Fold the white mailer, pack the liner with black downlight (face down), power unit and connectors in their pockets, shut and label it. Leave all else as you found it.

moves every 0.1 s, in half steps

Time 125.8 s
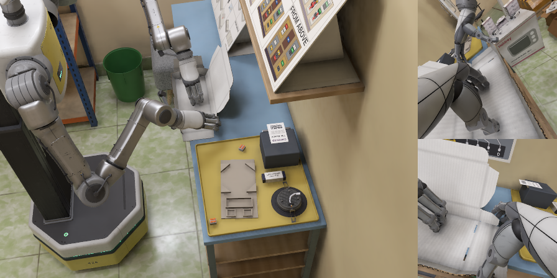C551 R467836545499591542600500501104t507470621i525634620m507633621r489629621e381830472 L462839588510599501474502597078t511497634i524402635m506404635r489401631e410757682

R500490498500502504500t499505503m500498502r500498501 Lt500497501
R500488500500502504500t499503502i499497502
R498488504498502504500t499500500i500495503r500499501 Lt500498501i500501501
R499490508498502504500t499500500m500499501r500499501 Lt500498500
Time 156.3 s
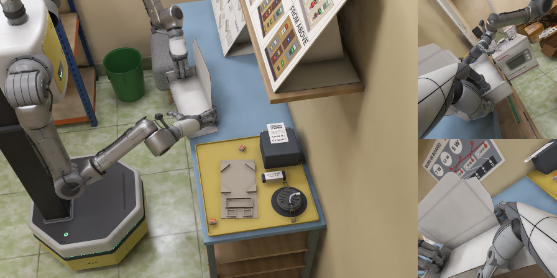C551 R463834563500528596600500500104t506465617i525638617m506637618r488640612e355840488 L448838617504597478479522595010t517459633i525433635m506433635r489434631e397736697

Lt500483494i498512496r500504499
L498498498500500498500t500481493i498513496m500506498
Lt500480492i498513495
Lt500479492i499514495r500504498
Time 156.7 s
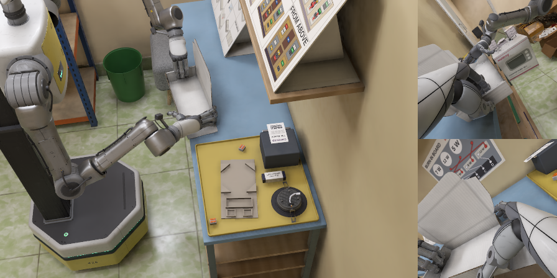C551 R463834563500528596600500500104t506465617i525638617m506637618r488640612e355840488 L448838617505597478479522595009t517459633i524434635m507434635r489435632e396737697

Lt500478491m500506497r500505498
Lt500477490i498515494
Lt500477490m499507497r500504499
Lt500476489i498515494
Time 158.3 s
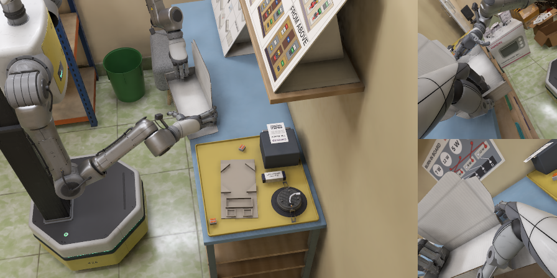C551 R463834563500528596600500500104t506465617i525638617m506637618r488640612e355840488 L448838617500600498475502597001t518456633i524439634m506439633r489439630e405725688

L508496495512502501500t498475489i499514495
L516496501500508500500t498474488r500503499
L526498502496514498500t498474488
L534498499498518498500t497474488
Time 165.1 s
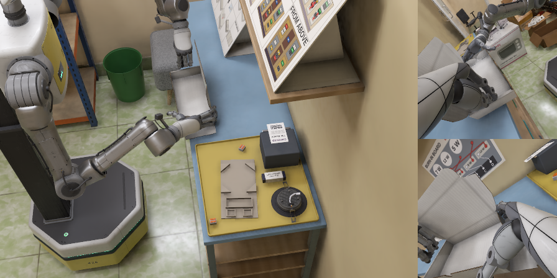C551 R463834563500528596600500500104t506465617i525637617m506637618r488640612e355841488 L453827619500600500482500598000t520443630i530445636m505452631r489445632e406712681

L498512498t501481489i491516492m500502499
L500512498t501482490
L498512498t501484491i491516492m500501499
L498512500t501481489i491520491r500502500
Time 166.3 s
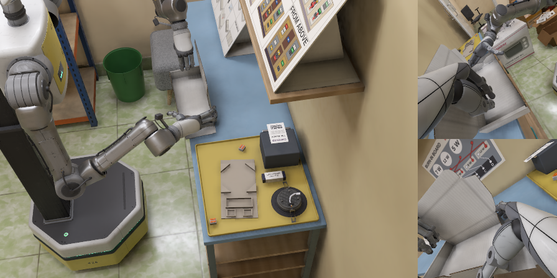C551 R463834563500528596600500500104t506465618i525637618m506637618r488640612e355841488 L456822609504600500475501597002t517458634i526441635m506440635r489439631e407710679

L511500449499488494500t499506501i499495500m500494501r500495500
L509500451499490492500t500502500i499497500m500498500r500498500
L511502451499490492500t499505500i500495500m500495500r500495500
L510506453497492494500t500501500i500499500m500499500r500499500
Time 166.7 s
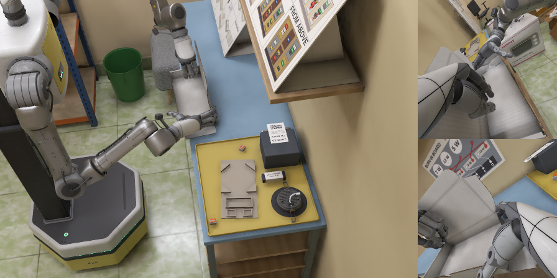C551 R463834563500528596600500500104t506465618i525637618m506637618r488640612e355841488 L459822599508600501468502595011t516463634i525436635m506435635r489435631e410715678

L508512459497494494500t499504500i500496500m500496500r500496500
L505518467499496494500t500502500i500498500m500498500r500499500
L502524476t499505500i500495500m500495500r500495500
L500528482500502498500t500501500i500499500m500499500r500499500
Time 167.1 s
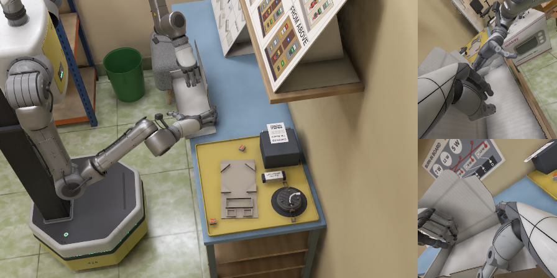C551 R463834563500528596600500500104t506465618i525637618m506637618r488640612e355841488 L460827593510599501466503594019t516467635i525432635m506432635r489431631e413722676

L501532484t499504500i500496500m500496500r500496500
L501530486t500502500i500499500m500499500r500499500
L499524488500502500500t499505500i500495500m500495500r500495500
L497518492t499507500i500493500m500493500r500493500
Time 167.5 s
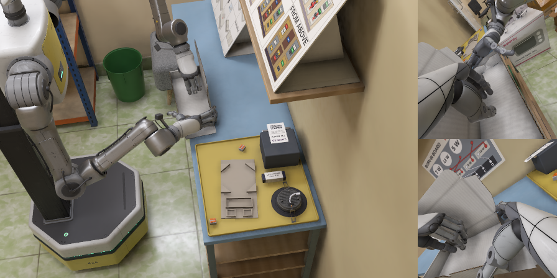C551 R463834563500528596600500500104t506465618i525637618m506637618r488640612e355841488 L461833590510600500467503595026t515471635i525428635m506428635r489428631e416729674

L498508496t499509500i500490500m500490500r500490500
Lt498510499i500490500m500490500r500490500
Lt498511499i500489500m500490500r500489500
Lt498511500i500489500m500489500r500489500
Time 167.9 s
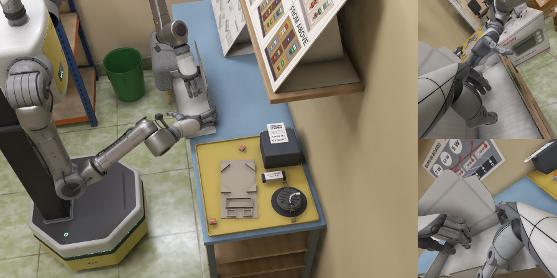C551 R463834563500528596600500500104t506465618i525637618m506637618r488640612e355841488 L461834590510599500467503595049t513482634i525416635m506417635r489416631e416730674

Lt498511500i500489500m500489500r500489500
Lt498511500i500490500m500489500r500489500
Lt499508500i500492500m500492500
hold
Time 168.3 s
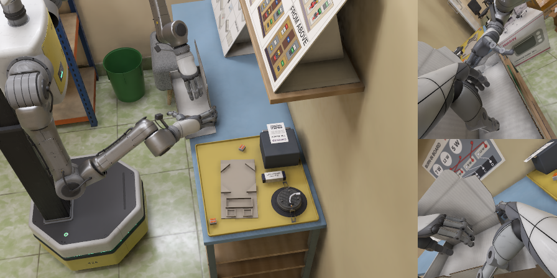C551 R463834563500528596600500500104t506465618i525637618m506637618r488640612e355841488 L461834590510599500467503595076t511495634i525403635m506403636r489402631e416730674

hold
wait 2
L496512502
L496526502
L496534502
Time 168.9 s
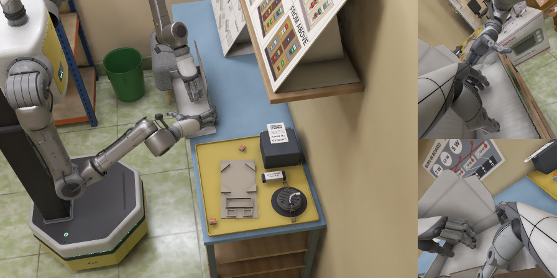C551 R463834563500528596600500500104t506465618i525637618m506637618r488640612e355841488 L461836590510600500467503594079t511497634i525401635m506401635r489401631e416733674

L496530502500498498500
L496518500
R498500502t500499500i501500500m500500499
R498500504t500499499i501501499m500501499r500501499
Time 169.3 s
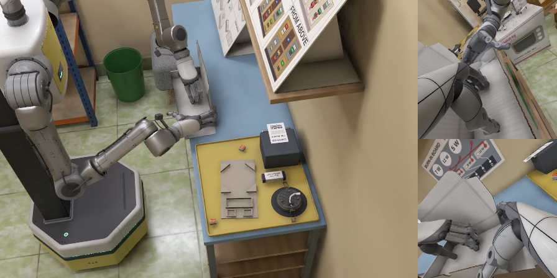C551 R463834563500528596600501500104t506465618i524637617m506637618r488640612e355841488 L461839590511599502467502594080t511498634i525402635m506401635r489401631e416736674

R498500502t500498499i501501499m500501499r500502498
R502498478498498498500t500498499i501501499m500502499r500502498
R509494451494494499500t500498499i501501499m500502498r500502498
R515488426490492499500i501504496m500503496r500502498 Lt500499500
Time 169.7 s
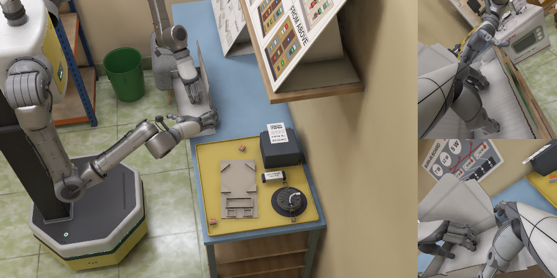C551 R463834560499529596600500501104t506463617i524639616m506639616r488642610e357840483 L461839590511599502467502594080t511497634i525401635m506401635r489401631e416735674

R514484418488490499500t500500499i500498501m501498501r500498502 Lt500499500
R505476427486488497500t500501500m501499501r500495505 Lt500498500
R499470444482486498500t499507504i500493504m500497502r500491508
R496466456480488498500t500502502i500498502m500499502r500499501
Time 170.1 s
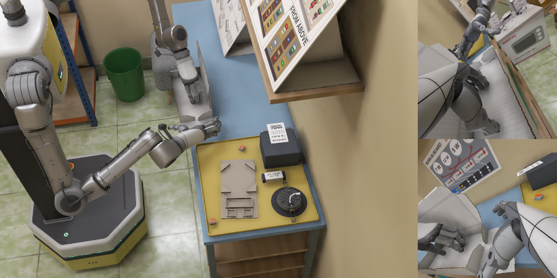C551 R466831545492538592600499509104t506463616i525637616m507639616r488639613e364832466 L461839590511599501467502594080t511498634i525401635m506401635r489401631e416736674

R494466462480488498500t500504503i500497504m500496505r500498502
R493468465482488500500t500503505m500493507r500496504
R493470470482490498500t500504505i500495504m500494505r500493506 Lt500497501
R487482489478498484500t501507505i500494505m500494505
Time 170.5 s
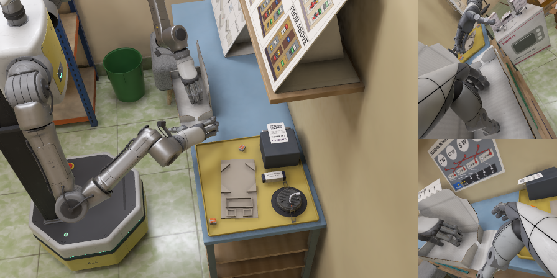C551 R464824535485552584598500518104t506469623i525633621m506632623r488632619e369825455 L461839590511599501467502594080t511498634i525401635m506401635r489401631e416736674

R479492508475506470500t501508504i500493506m500494505r500494505
R472498521472510460500t501510504i500492506m500491506r500492506e454532540
R470496525470512457500t501509503m500494504r500490507e445540557 Lt501496500
R470498527467512453500t501506502i500493504m500493504r500489507
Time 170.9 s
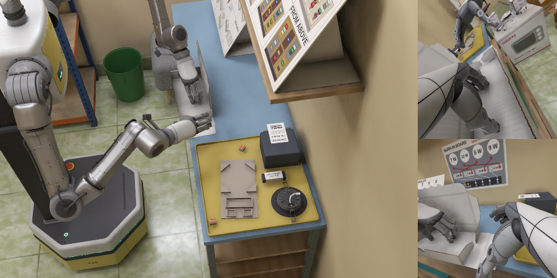C551 R460824537506568573596477514104t507479629i525624628m506623629r488623626e360830461 L461839590511599502467502594080t511497634i525401635m506401635r489401631e416735674

R468498527467512453500t501503501i500493505m500494504r500494503
R468500527467514453500t500504502i500491506m500492505r500494503
R468502527468514455500t501506504i500490505m500491504r500493502 L496512502
R470506527468514455500t500504502i500491503m500490502r500491502
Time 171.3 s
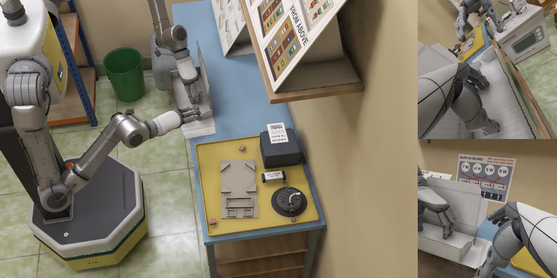C551 R455824541537576554585448514104t508485631i524614634m506614635r488614631e345838476 L461839590511599501467502594080t511497634i525401635m506401635r489401631e416735674

R472510527467514453500t500500499i500492501m500489501r500490501e419514578
R476520526467514453500t500501500i500492500m500489500r500494500e420504564 Li500501501
R481532528470512457500t500501500i500492499m500495500r500495500
R500552524479506470500t500497498i500496500m500495500r500495500
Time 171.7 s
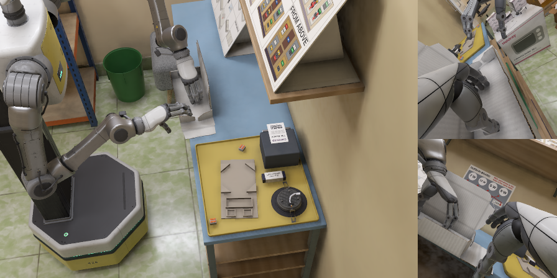C551 R451827545566568532565427520099t508487631i524602635m506601635r488604631e327839491 L461839590511599501467503594079t511497634i525401636m506401635r489401631e416736675

R526566518489502485500i500497500r500495500 Lt501496501i500501500
R543550512495502494500
R547522510t500498499 Li500502500
R531504505t500499499 Li500502500
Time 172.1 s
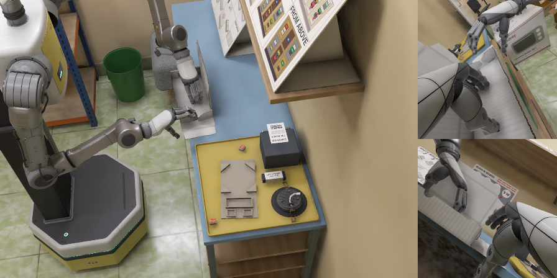C551 R459836548572564527560423523099t508484630i524599635m506599635r489599631e328841501 L461839590511599501467502594079t511497634i525401636m506401635r489401631e416735674

Rt500502501
Rt501506504
Rt501509504 Li500502500
Rt501511503
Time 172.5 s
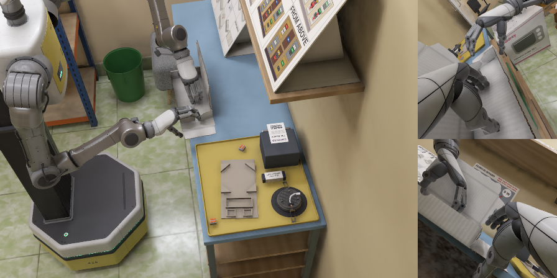C551 R460837549572564527560423523096t508486632i524599635m506599635r489599631e330841501 L461839590511599502467502594079t511497634i525401636m506401635r489401631e416735674

Rt502511502
Rt502511500
Rt500504501i500496500m500498500 Li500503500
Rt500512501i500491500m500495499
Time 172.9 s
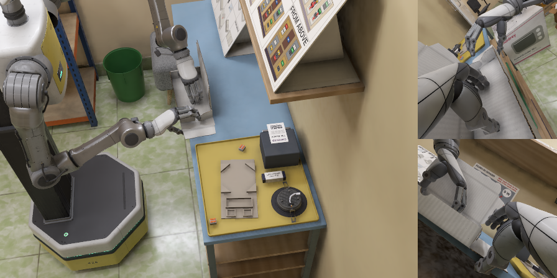C551 R460837549571564527560423523080t510501635i524597635m506597635r489599631e330841501 L461839590511599502467502594079t511497634i525401635m506401635r489401631e416735674

R500492500t500501500i501501500m500501500
R500478498t500499499m500502500
R500468500500496500500t500497499i500505500
R502470502498486502500
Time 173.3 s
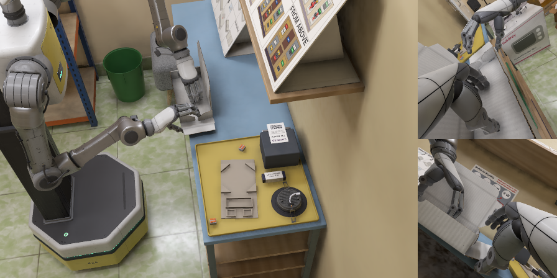C551 R460832549571565529560424524082t510500634i525599636m506598635r489599631e332841499 L461839590511599502467502594079t511497634i525401635m506401635r489401631e416735674

R505474506497476506500t501503500
R507478509497470508500t501505500
R509478513497466508500t501506500
R508480519495464509500t501506500 Li500502500
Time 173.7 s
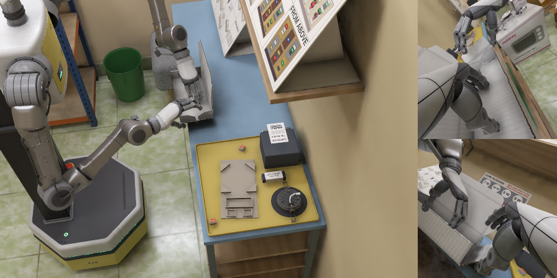C551 R461829551561568539557427537081t511501633i525599636m506598635r489599631e347838475 L461839590511599502467502594079t511497634i525402635m506401635r489401631e416735674

R506482522493462511500t501506500
R504484524493462509500
R504486526493462509500 Lt501496500
R503488528493462509500t500503501
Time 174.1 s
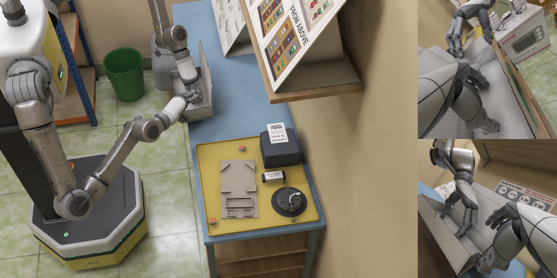C551 R462826557543575550548434557078t511504633i525599636m506598635r489599631e370824454 L461839590511599502467502594079t511497634i525402635m506401635r489401631e416735674

R503490528491462509500 Li500501501
R501494528491462507500
R501498530493462507500
R499502532493464507500
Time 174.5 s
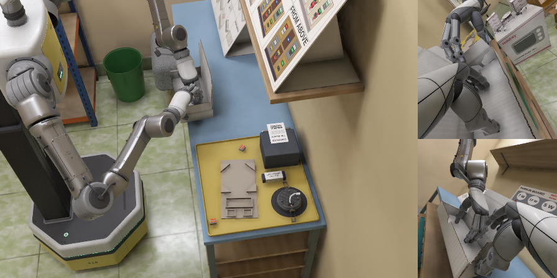C551 R461825562526580554533440573085t510498633i525599636m506598635r488599631e393803443 L461839590511599501467503594078t511498633i524405636m506401635r489401631e416736675

R500502524494476505500t501509501 Li501499500
R500500502504506500500t502511501 Li502496500
R498498480514536495500t502513501 Lt501494501
R495502464517552490500t502514501 Li502495500
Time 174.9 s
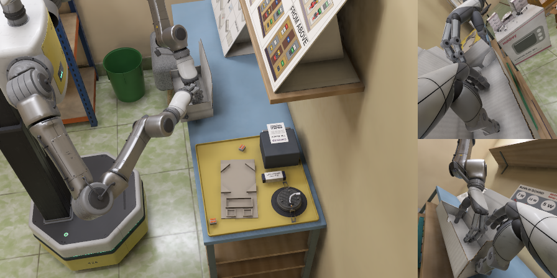C551 R461825561531579553539438568079t511503634i525599636m506598635r488599631e392804443 L461839590511599501466503594078t511497634i524405636m506401635r489401631e416736675

R494506458517560488500t502511501 Lt501494501i502494500
R494516456515564487500 Li502495499
R492520457511560487500t500502500 Li502495499
R490518459507546489500t500499500
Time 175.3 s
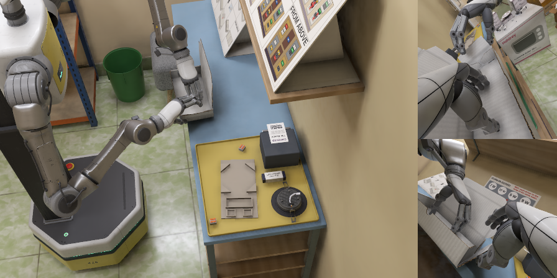C551 R461827552557570543557429542071t512511634i525599636m506598635r489599631e357833465 L461839590511599502467502594080t511497634i526399635m506401635r489401631e416735674

R490508461503530492500i500498500m500497500r500497500
R498500460t499496500i500497500
R504494457t500501500i500498500 L496508500i500501500
R508490453500500500500i500496500m500496500r500496500 L496494498
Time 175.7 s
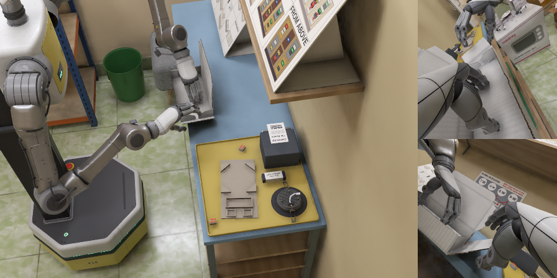C551 R461827543562568538558427536070t512510634i524596636m506595635r489596631e346836470 L461839590510599502467502594079t511496634i526399635m506401635r489401631e416735674

R508490453500492500500i500493500m500495500r500495500 L494486505t501496500i499502500
R506492457498478500500t500502500i500496500m500495500r500495500 L494486519t500499500
R503496464496466502500t501505500i500495500m500494500r500494500 L493492531t499503500
R503502470494456505500t501508500i500495500m500495500r500495500 L493498535t499504500
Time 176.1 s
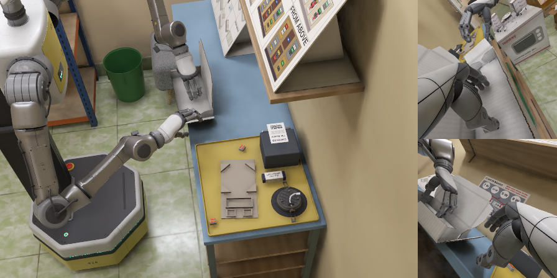C551 R463826535554570547551428547059t513514634i524589636m506588635r489589631e354824449 L459837594511599501467503594077t511494634i525400635m506401635r489401631e414734678

R506504473494448505500t502510500i500493500m500494500r500493500 L493502531
R506506477492442505500t501509500i500492500m500492500r500492500 L496508518
R506506477493442507500t501508500i500490500 L497512506
R508506473493444507500t501503500i500495500m500495500r500495500e647314462 L498514500
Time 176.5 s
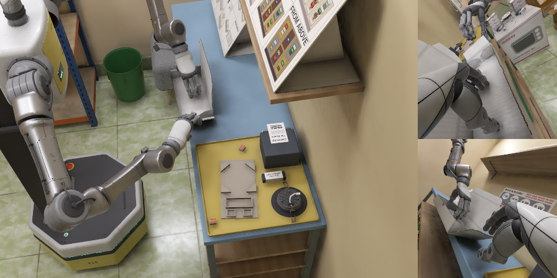C551 R463828532530573561530432567038t514525635i525578636m506580635r489581631e380788426 L459839597511599500467503594079t511496634i525401635m506401635r489401631e412735681

R506504473495448507500t501504500i500495500m500495500r500495500 L498510500
R502504480495456507500t501504500i500495500m500495500r500495500 L498510502
R501504488494468505500t501505500i500495500m500495500r500495500
R500502496496482502500i500496500m500495500r500495500 Lt500499500
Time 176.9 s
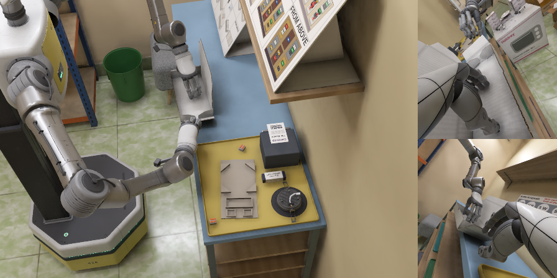C551 R464829527513576564514435575029t515529635i525573636m506575635r489575631e399767427 L459839597511599502467502594080t511498634i525401635m506401635r489401631e413734680

R498500502498492502500t500505498i500497499m500499499 Li500501501
Rt500500499i500499500m500499500r500499500
Rt500499500m500499500
Rr500499500 Lt500498500
Rr500499500 Li500502500
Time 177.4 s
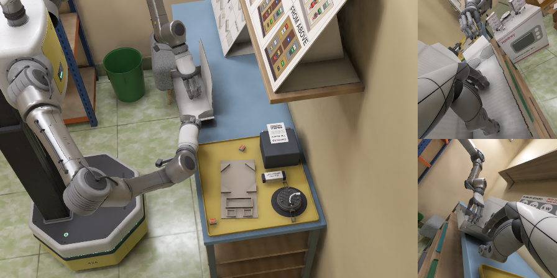C551 R463829528510576564512435575025t515530634i525572636m506572635r489572631e401766427 L459839597511599501467502594080t511497634i525401636m506401635r489401631e412735680

R501508514502500500500
R505520528504498500500t500499500m500501500r500501500
R514524539502482500500
R524522544500462498500t500499500i500501500r500502500 Li499502500
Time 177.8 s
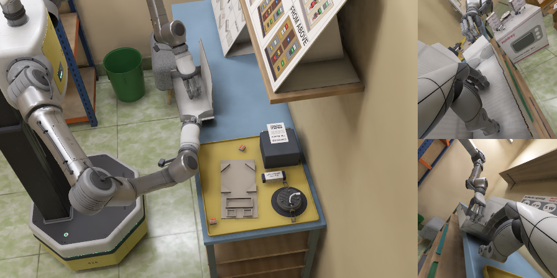C551 R464832531508575566510434574026t515530634i525572636m506572635r489572631e405770432 L459839597511599501467502594080t511498634i525401636m506401635r489401631e412735680

R526510546500454500500t500498500i500502500m500502500r500502500
R520498546500456502500 Lt501497501
R506488548500470502500m500503501 Lt501495501
R500470540 Li501499500
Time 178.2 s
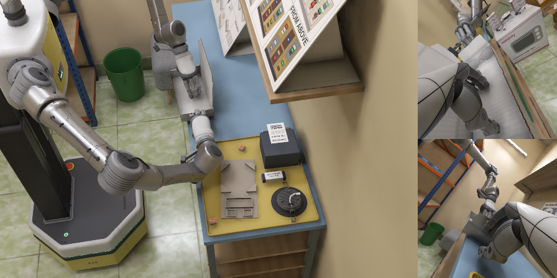C551 R468833540489574566488433573030t515528634i525573636m506573635r489574631e420771446 L459839597511599501467503594080t511499634i524403636m506401635r489401631e412735680

R493466535 L496508502
R491472535t500499500i500501500m501502501r500501500 Lt501495501
R493484537i500502500r500502500 Lt501495500
R494496539504500500500i500501500m500502501r500501500
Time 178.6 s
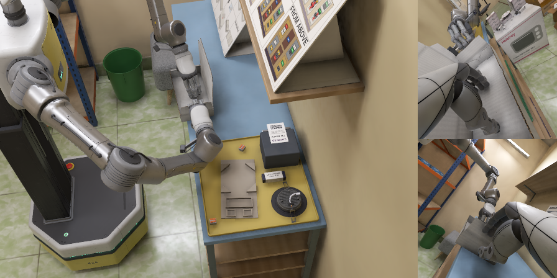C551 R467827549487574566486433573031t515527634i525574636m507575636r489575631e422769447 L459839598511599502466502594080t511498634i524402635m506401635r489401631e412735680

R491506537510500501500t500498500i500502500m500503500r500502500 Lt501495500i501500500
R493518531514500503500m500504500
R494518527500500500500m500501500 Lt501494501
R494514527480500496500t500501500i501501500m500499500r500499500 Li501500500
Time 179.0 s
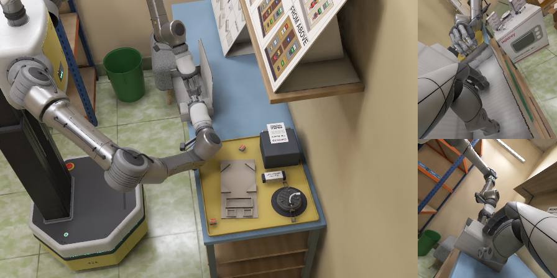C551 R465829555486569571487428568035t514525634i524575635m507577635r489577631e423775451 L459839598511599501466502594080t511498633i524402635m506401635r489401631e412735680

R494508525463500493500t500504500i500498500
R494504521455500492500t501509498i500494499m500498499r500497500
R495504514451500491500t501516496i499490498m500496499e542412524 Li501500500
R497504512449500491500t501511497i499494498r500494500e548404538
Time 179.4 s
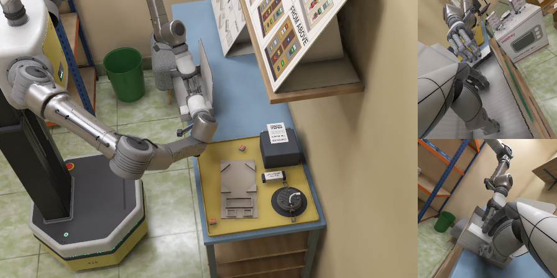C551 R464832558491588546483453587023t516533633i525571635m507574634r489574631e429761454 L459839598511599502466502594079t511497634i525401635m506401635r489401631e412735680

R497508512449500491500t499501500i500498499m500499500e554400557
R497512512447500491500t499499501r500496500e553394573 Li501500500
R497516510449500493500t499499501i500500501 Lt501493500
R497518508457500494500t499501500r500499500
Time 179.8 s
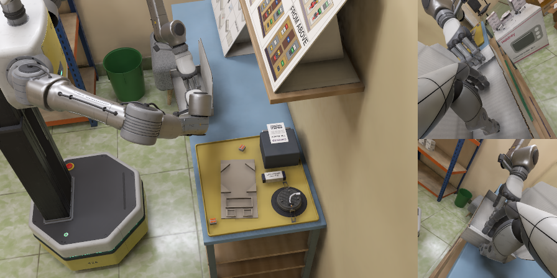C551 R464836559498599511481489598022t516533633i525570634m507573634r489569631e439740467 L459839598511599502466502594079t511497634i525401635m506401635r489401631e412735680

R498510504471498495500t499502499m500499500r500499500
R500504498484498498500t499503499i500498500m500498500r500498500
R500502496492498499500t499504499 Lt501494501
R500500496494496499500t500503500i500497499
